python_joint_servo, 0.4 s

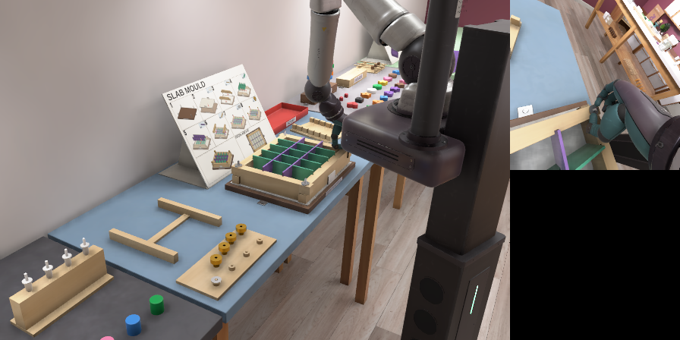R joints -3 57 -10 111 132 -36 -25, 393 -145 917, -1 0 -100, -40 -92 0, 8, tips 18 30 106, 18 61 108, 7 44 68, -10 41 60, -21 40 55. Torso joints 860. Base. Camera -552 928 1524, 72 -54 -44, -60 -80 1
arm.servo_j([-0.056, 1.002, -0.174, 1.942, 2.305, -0.629, -0.434])
arm.gripper.move(0.008)
arm.move_thumb(0.018, 0.030, 0.106)
arm.move_index(0.018, 0.061, 0.108)
arm.move_middle(0.007, 0.044, 0.068)
arm.move_ring(-0.010, 0.041, 0.060)
arm.move_little(-0.021, 0.040, 0.055)
torso.move(0.860)
base.move(0.000, 0.000, 0.000)

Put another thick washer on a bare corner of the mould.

arm.servo_j([-0.062, 1.006, -0.176, 1.939, 2.300, -0.635, -0.434])
arm.gripper.move(0.015)
arm.move_thumb(0.017, 0.024, 0.106)
arm.move_index(0.017, 0.069, 0.108)
arm.move_middle(0.006, 0.044, 0.069)
arm.move_ring(-0.011, 0.041, 0.060)
